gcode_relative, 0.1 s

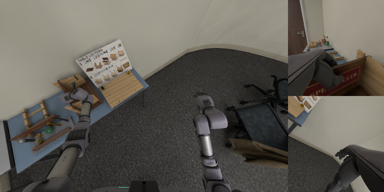R 431 -373 237, 20 -32 -93, 98 13 17, 96, tips 15 -12 123, 26 105 124, 5 106 125, -16 106 122, -40 102 103. L 537 631 139, 44 48 -76, 51 -83 -22, 16, tips 21 -31 123, 22 -63 126, 5 -60 126, -12 -56 121, -30 -58 109. Base. Head 0 67. Camera 218 0 865, 39 0 -92, 0 -100 0

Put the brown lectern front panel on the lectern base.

T2 G91 G1 X-2.2 Y-2.2 Z8.3 A0.0 B0.0 C0.0 S35.1
T2 M100 (thumb) -0.6 2.4 0.4
T2 M100 (index) 0.3 -2.0 0.2
T2 M100 (middle) 0.0 -3.2 0.9
T2 M100 (ring) -0.3 1.2 0.0
